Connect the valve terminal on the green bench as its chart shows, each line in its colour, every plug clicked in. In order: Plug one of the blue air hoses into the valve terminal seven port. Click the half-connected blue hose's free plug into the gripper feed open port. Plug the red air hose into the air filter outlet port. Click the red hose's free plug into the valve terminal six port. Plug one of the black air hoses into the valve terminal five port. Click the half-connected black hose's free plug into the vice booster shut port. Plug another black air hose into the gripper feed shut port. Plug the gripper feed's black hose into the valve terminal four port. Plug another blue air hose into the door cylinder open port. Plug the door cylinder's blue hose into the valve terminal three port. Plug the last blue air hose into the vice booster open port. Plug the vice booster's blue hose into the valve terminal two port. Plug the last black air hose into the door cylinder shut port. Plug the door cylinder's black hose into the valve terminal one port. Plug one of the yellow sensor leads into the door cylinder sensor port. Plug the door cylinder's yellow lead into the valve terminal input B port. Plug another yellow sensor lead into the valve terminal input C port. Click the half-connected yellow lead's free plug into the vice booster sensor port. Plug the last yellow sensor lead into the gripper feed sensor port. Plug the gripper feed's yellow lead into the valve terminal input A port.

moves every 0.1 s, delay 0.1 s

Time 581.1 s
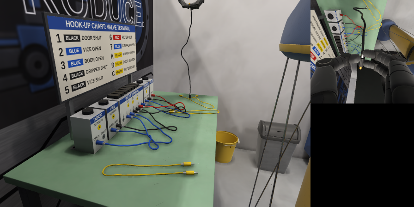C519 R549462550488593464595500469006t500484659i515511660m485513661e672374584

hold
hold
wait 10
R501490500497503501500
R501482501493506502500
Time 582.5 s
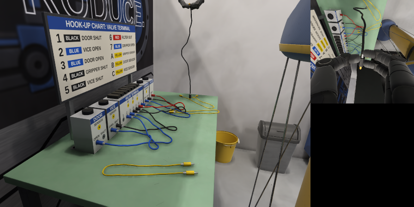C519 R549462550488593464595500469006t500484659i515511660m485513661e672374584

R501477501489508504500e524509498
R500476499487510505500e528516500
R499475498486511506500t500517490i500486492m500485492e530526503
R497477491487511506500t500516490
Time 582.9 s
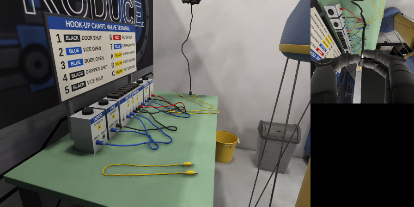C519 R549454551480586453591499459006t500484659i515511660m485513661e681378584

R496479484488511505500t500517490
R494479478488511505500t500518489i500485491m500484491
R493479475488511504500
R490482460490511501500t500520487i500483490m500482490
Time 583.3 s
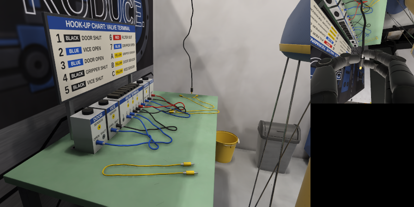C519 R546445545465575444583497445006t500484658i515511660m485513661e691393586

R486486443492510497500t500522486i500481489m500480489
R483492433493509495500
R482498430494508494500
R485505434496506493500t500522485e453520516
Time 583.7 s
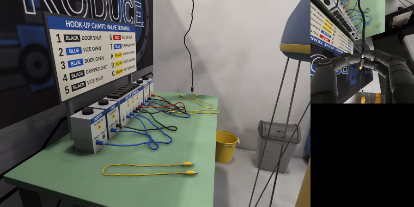C519 R541439524458569441574488433005t500484658i515511660m485513661e686405591

R487510439498504492500
R490511448499503492500
R493510461500502493500
R496509470501501494500
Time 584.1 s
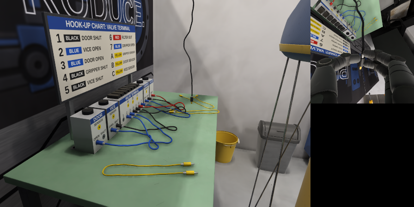C519 R535442502461571442567479429005t500484659i515510660m485513661e662414599

R498509471502501494500t500521487i500483490m500482490
R497509471502501494500t500518489i500485492m500484491
R496511472502501494500t500520487i500483490m500482490
R496512473502501494500t500522485i500481489m500480488e442533495
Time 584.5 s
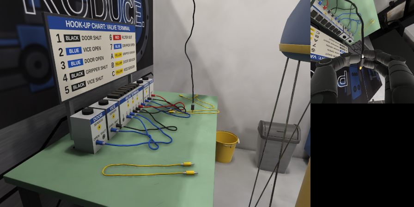C519 R533447489466575444563474427005t500484659i515510660m485513661e637425601

R497511473502501494500e450522492
R499511473503501494500t500520487i500483490m500482490e454513491
R499512473503501494500e457509490
R498513473503502495500t500517489i500486492m500484491e460508489
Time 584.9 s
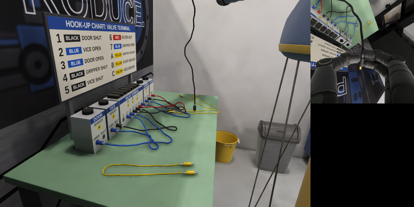C519 R531452479472579446559470425005t500484659i515510660m485513661e611437598

R498514473504502496500t500517490m500485492e461504488
R498515473505502497500e466497488
R498515472505502497500t500518489m500484491e470490488
R498516471505502497500e471486487
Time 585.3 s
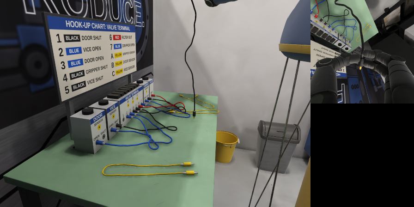C519 R530459468476583450556470422005t500484659i515510660m485513661e592438592

R498519468506502497500t500520487i500484491m500482490e466482484
R498522466507502497500t500522485i500482489m500481488e463478481
R498524465507502497500m500480488e461478475
R497528461508502497500t500523485e454475468
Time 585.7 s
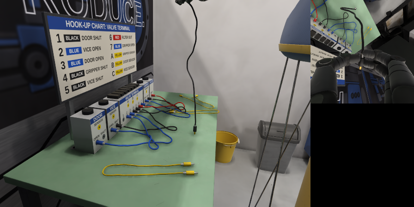C519 R527469454479589459551475418005t500484659i515510660m485513661e574430584

R496533458509502496500e449469459
R494537457510502496500e449464454
R493541460510502496500e454464452
R492543463509502496500e459465449
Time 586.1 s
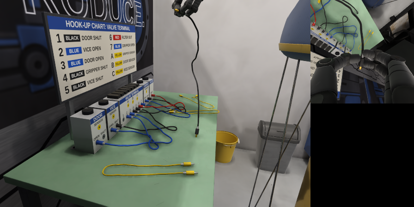C519 R525481440483594470548481414004t500484659i515510660m485513661e551417566

R491546466509502495500e460472447
R489551468509502494500e460485445
R486555469509501494500e459505444
R484558470509501494500e460519442
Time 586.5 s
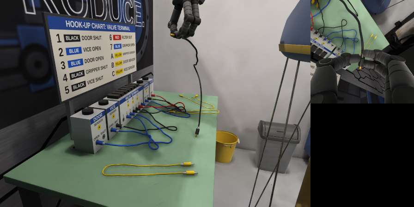C519 R520504425491599486544491410004t500484659i515510660m485513661e531404542

R482559473508502494500e467506442
R477560478507504495500e474497444
R471558486504508497500e481513461
R467557492501513499500e486535480
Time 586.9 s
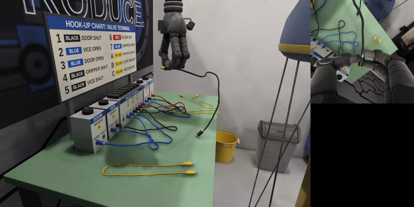C519 R511530414501600499540499408004t500485659i515510660m485513661e516406516

R463555498500515501500e490542493
R461555502499516502500e493543496
R459554503499517502500e494543496
R458553504498518502500e497545501
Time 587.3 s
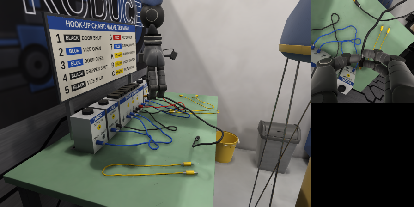C519 R496554413502600501521500402004t500485659i515510660m485513661e510421508

R457551506495519503500
R458550509492520504500e507545520
R459542512490519505500e510540524
R463540511491517506500
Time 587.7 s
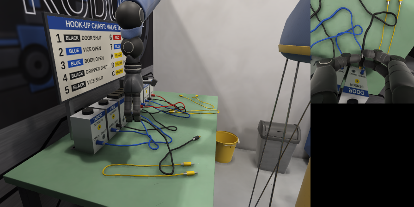C519 R477576416500600495494495400004t500485659i515510660m485513661e510439509

R470537508493513505500e510541516
R475533504496508504500e507538506
R480528502e503527498
R483521501498502502500e501519495
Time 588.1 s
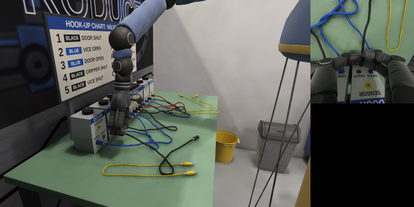C519 R463593419494599487476486404004t500485659i515510660m485513661e513454514

R486513501
R488505502
R493501502
hold
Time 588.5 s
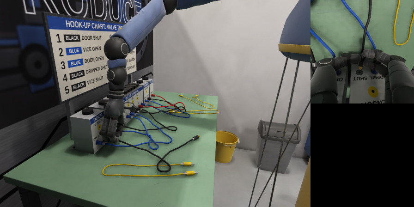C519 R457600420492599486475484405004t500485659i515510660m485513661e513459512

hold
hold
R500495500500498498500
R499492502500496497500
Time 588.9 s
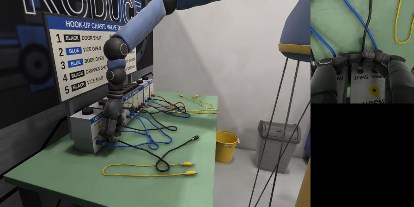C519 R456600421492599485475484405004t500485659i515510660m485513661e513459512

R497494502
R498499501500499499500
R498501500
R498500500
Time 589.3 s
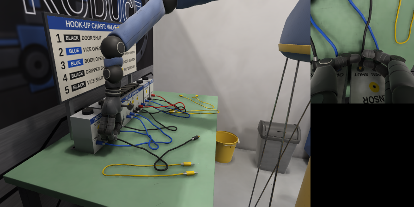C519 R455599421495599485478484404004t500485659i515510660m485513661e513458511

R497499500
R497498500
R497498500
R496498501
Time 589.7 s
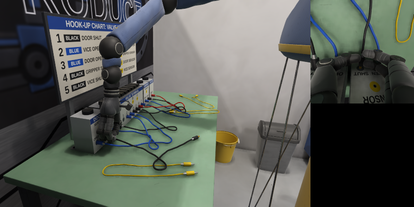C519 R454599422496599485478484404004t500485659i515510660m485513661e513458511

hold
hold
Rt500522484i500481488
hold
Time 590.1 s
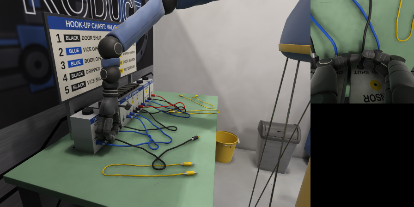C519 R453599422496599485478484404004t500485659i515510661m485513661e512458510

R499498500
R496498501
R493498502
R491498502
R490498503
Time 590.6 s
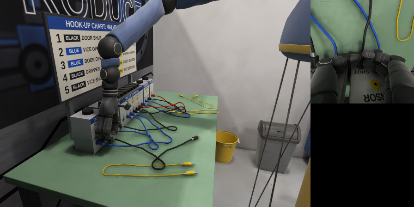C519 R452599422496599485478484404004t500485659i515510661m485513661e512458510

R489498503
R489498503
hold
hold
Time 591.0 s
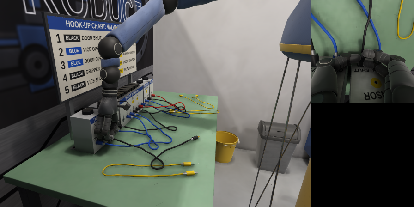C519 R451599422494599486478484404004t500485659i515510660m485513661e512459510

R495498501
R499498500e499498498
hold
hold
